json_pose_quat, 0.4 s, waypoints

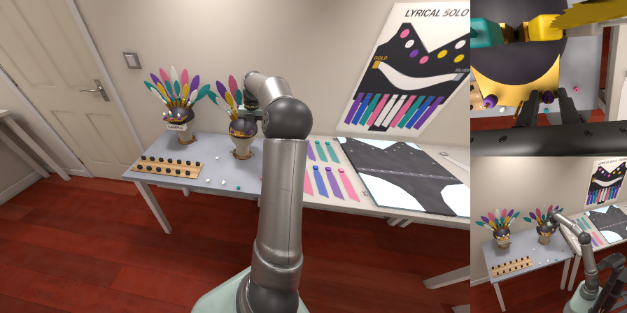R 558 -248 220, 0 1 -100, -59 -80 0, 27. Base. Head -27 40. Camera 8 111 612, 68 -35 -64, -45 -89 0
{"arm": {"position": [0.558, -0.248, 0.220], "rotation": [0.003, -0.950, 0.312, 0.002], "gripper": 0.027}, "base": [0.000, 0.000, 0.000], "head": [-0.472, 0.697]}

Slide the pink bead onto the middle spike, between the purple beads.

{"arm": {"position": [0.555, -0.249, 0.256]}}
